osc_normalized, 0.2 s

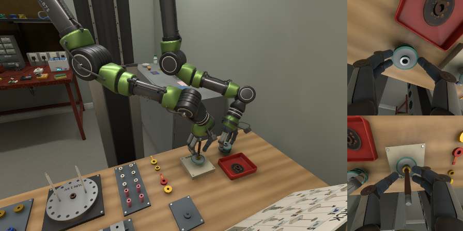R 394 247 93, 0 0 -100, 1 -100 0, 28, tips 0 -23 146, 12 23 147, -12 22 147. L 364 413 48, 0 0 -100, 35 -94 0, 52, tips 0 36 146, 12 -33 147, -12 -34 147. Base. Camera 821 -75 561, -78 37 -51, 41 91 3

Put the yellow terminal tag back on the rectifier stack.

[0.001, 0.000, 0.270, 0.000, 0.000, 0.000, 0.44, 0.000, 0.000, 0.000, 0.000, 0.000, 0.000, 0.000, 0.000, 0.000, 0.006, -0.047, 0.152, -0.001, 0.002, -0.014, 0.42, 0.000, -0.032, -0.005, 0.000, 0.016, -0.006, 0.000, 0.015, 0.001, 0.000, 0.000, 0.000]
